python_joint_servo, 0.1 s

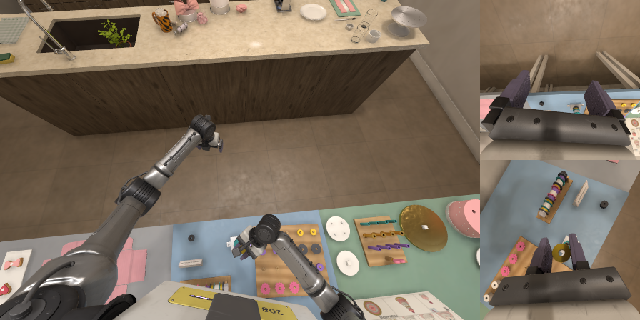R joints -9 19 -46 118 52 -96 95, 124 -9 266, -55 45 -71, 64 77 0, 31. L joints 32 21 -38 79 34 -94 30, 542 202 273, 0 0 -100, 0 -100 0, 94. Torso joints 679. Base. Camera 215 8 1002, 36 5 -93, 15 -99 0
right.servo_j([-0.161, 0.326, -0.801, 2.052, 0.899, -1.680, 1.656])
right.gripper.move(0.031)
left.servo_j([0.557, 0.359, -0.658, 1.373, 0.595, -1.647, 0.517])
left.gripper.move(0.094)
torso.move(0.679)
base.move(0.000, 0.000, 0.000)

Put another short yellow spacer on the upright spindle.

right.servo_j([-0.163, 0.295, -0.828, 2.013, 0.866, -1.659, 1.653])
right.gripper.move(0.027)
